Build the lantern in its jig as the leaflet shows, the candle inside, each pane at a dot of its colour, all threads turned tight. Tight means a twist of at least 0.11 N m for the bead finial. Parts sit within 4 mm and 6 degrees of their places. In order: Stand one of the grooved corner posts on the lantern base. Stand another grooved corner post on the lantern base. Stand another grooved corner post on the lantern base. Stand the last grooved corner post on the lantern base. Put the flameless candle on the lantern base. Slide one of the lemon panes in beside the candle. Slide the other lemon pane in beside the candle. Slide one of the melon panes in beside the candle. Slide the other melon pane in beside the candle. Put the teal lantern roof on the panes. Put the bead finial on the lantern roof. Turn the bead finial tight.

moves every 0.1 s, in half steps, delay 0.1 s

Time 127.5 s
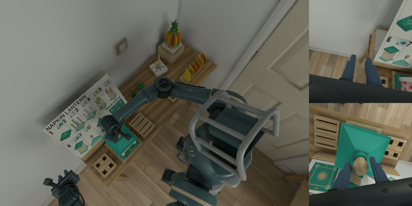C567 R447757310501600500481500402042e507707355 L384750260450575543567502574022e469720187

R498500500500412500500
R500500500500456500500
hold
R500500500
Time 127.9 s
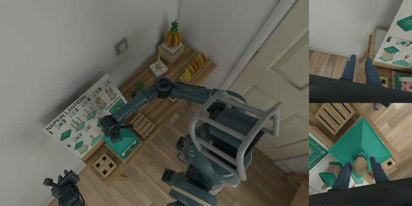C567 R447757310501600500530500405042e507707355 L384750260450575543567502574022e469720187

R500500500500500500483
hold
hold
hold
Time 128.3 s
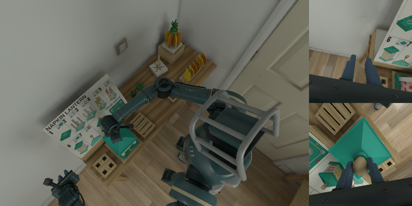C567 R447757310501600500531500405030e507707355 L384750260450575543567502574022e469720187

hold
R500500500500502500492
R500500500500524500500
R500500500500566500500
R500500500500598500500
R500500500500608500500
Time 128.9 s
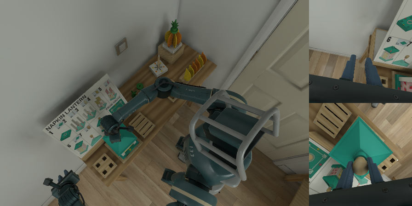C567 R447757310501600500510500401030e507707355 L384750260450575543567502574022e469720187

R500500500500610500500
R500500500500610500500e500508500
R500500500500610500500
R500500500500610500500
